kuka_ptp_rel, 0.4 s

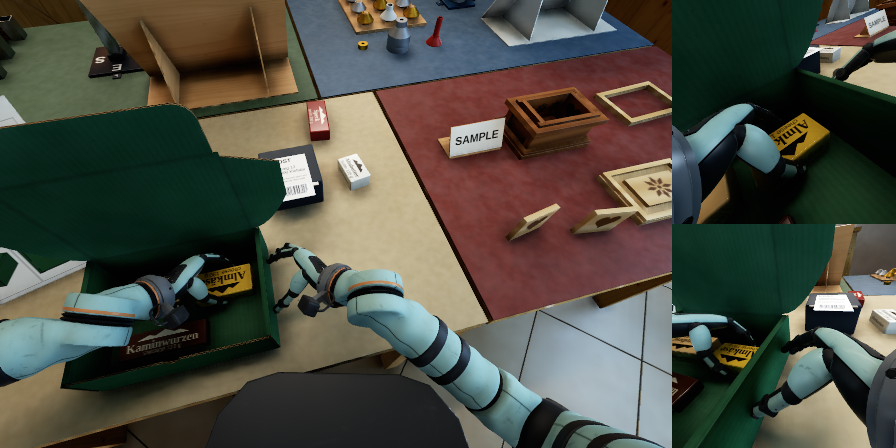R joints 16 12 -47 118 31 -64 80, 337 112 50, -16 75 -64, 98 21 0, 81, tips 13 -10 103, 17 79 106, 3 90 105. L joints 5 74 -39 138 24 -47 105, 338 207 26, 3 -49 -87, -100 -6 0, 47, tips 13 -10 105, 18 -71 105, 3 -69 105. Torso joints 228. Base. Head 1 50. Camera 141 2 557, 53 1 -85, 2 -100 0

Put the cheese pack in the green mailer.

R: PTP_REL {A1 0.11, A2 0.85, A3 0.50, A4 0.63, A5 0.94, A6 -0.12, A7 -0.08}
R: SET_index({index_x 0.1, index_y -1.0, index_z 0.8})
L: PTP_REL {A1 0.01, A2 -0.25, A3 -0.14, A4 -0.20, A5 -0.13, A6 0.01, A7 -0.11}
L: GRIP(32.3)
L: SET_thumb({thumb_x -1.3, thumb_y 17.5, thumb_z 4.0})
L: SET_index({index_x 0.3, index_y -9.0, index_z 1.0})
L: SET_middle({middle_x -0.3, middle_y -7.6, middle_z 1.7})
